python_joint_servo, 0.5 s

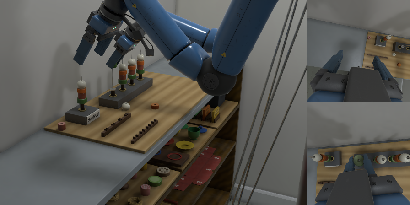R joints 4 7 101 -2 -73 3, 603 -260 175, 58 -7 -81, -12 -99 0, 30. L joints -12 13 122 0 -105 0, 548 118 309, 49 -10 -86, -21 -98 0, 94. Torso joints 803. Base. Camera 108 1289 651, 20 -91 -36, -97 -22 2
right.servo_j([0.072, 0.127, 1.759, -0.033, -1.267, 0.048])
right.gripper.move(0.030)
left.servo_j([-0.207, 0.227, 2.134, -0.002, -1.836, -0.004])
left.gripper.move(0.094)
torso.move(0.803)
base.move(0.000, 0.000, 0.000)

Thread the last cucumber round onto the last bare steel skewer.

right.servo_j([0.073, 0.115, 1.651, -0.033, -1.155, 0.051])
right.gripper.move(0.028)
left.servo_j([-0.207, 0.230, 2.130, -0.003, -1.837, -0.004])
